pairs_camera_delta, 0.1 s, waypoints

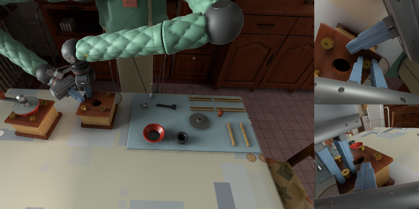R -326 -24 812, 82 54 -19, -54 62 -57, 0. L -301 -53 834, -3 66 75, -24 -74 63, 18. Base. Camera 716, 3 -66 -75

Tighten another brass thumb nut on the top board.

R: position x=-3 y=+6 z=+7 rotation rx=+1.3 ry=-1.6 rz=+0.8 grip=+1 | L: position x=+0 y=+0 z=+0 rotation rx=-0.3 ry=+6.8 rz=+7.7 grip=-9 | base forward=+0 left=+0 turn_left=+0.0
